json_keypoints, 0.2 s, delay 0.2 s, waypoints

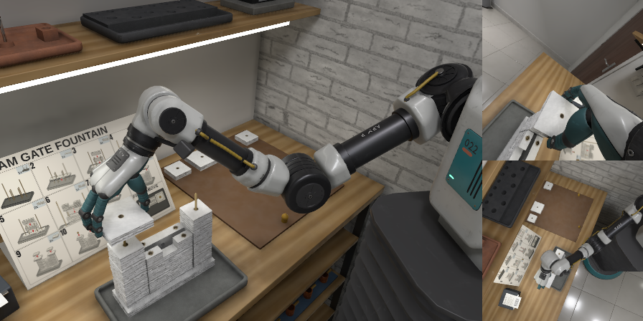R 652 -136 1063, 2 -1 -100, 85 53 1, 83, tips 15 -2 125, 24 96 126, 6 96 125, -10 43 56, -22 42 51. Base. Camera 549 431 1575, -17 -81 -56, -98 17 6
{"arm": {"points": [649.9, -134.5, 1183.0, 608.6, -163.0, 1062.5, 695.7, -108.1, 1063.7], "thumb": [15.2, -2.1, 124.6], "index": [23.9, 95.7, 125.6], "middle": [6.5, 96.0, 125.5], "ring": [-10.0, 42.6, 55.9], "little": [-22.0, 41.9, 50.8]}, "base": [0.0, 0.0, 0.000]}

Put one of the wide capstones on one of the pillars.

{"arm": {"points": [650.1, -134.5, 1153.0, 614.6, -159.2, 1032.6, 689.7, -111.9, 1033.5], "thumb": [15.4, 18.8, 125.5], "index": [23.4, 86.3, 126.6], "middle": [6.1, 85.1, 125.4], "ring": [-9.5, 41.3, 56.9], "little": [-21.6, 41.9, 50.7]}, "base": [-0.1, 0.2, 0.000]}
